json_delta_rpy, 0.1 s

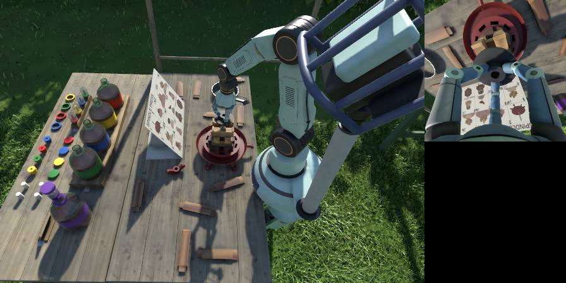R 228 -223 276, 1 0 -100, 76 65 1, 29, tips 0 -22 145, 20 12 145, -20 12 145. Base. Camera 290 618 1165, -1 -61 -79, -100 -2 3

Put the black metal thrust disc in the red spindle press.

{"arm": {"position": {"x": 0.1, "y": -0.1, "z": -8.8}, "grip": 0.10}}
